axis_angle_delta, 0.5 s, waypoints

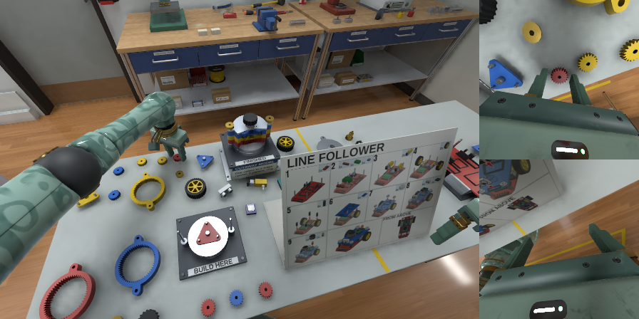R 298 -496 115, -11 0 -99, 1 -100 0, 110. L 623 226 19, 1 -1 -100, 42 91 0, 43. Base. Head 0 50. Camera 144 0 568, 64 0 -77, 0 -100 0

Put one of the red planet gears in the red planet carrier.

right position: 0.0 0.0 0.0
left position: 0.0 0.0 -0.2; rotation: 0.37 -0.93 -0.08 0.1; gripper: 0.3
base: 0.0 0.0 0.0
head: -0.2 0.1
